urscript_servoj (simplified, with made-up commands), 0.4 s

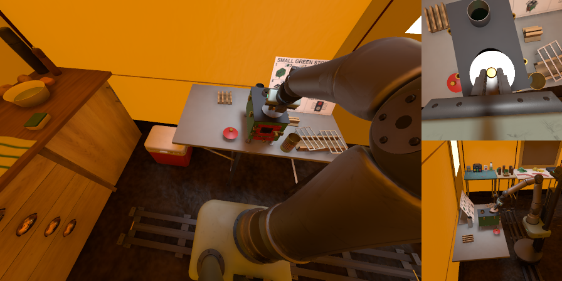R joints 70 0 63 124 1 26 -2, 506 -51 236, 50 -5 -87, -10 -99 0, 19. Torso joints 388. Base. Camera 4 159 668, 56 8 -82, 13 -99 0
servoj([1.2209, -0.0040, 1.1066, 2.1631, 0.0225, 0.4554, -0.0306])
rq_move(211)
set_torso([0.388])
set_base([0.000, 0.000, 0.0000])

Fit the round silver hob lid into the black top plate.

servoj([1.1588, 0.1387, 1.1259, 2.1275, -0.3334, 0.4444, 0.2946])
rq_move(255)
